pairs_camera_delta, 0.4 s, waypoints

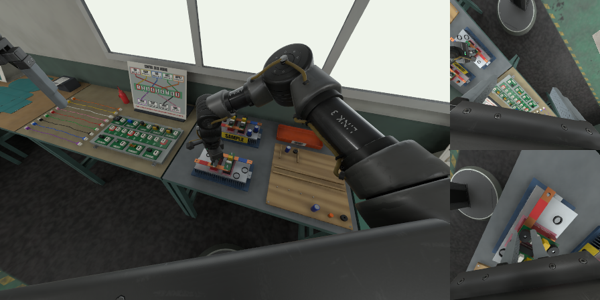R -51 49 701, 0 61 79, -45 -71 55, 24. L -366 -76 274, 0 61 79, -94 28 -22, 110. Base. Camera 1532, 0 -61 -79

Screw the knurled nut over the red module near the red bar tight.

R: position x=+0 y=-1 z=+1 rotation rx=+0.0 ry=+35.2 rz=+45.5 grip=-7 | L: position x=+1 y=+0 z=+0 | base forward=+0 left=+0 turn_left=+0.0
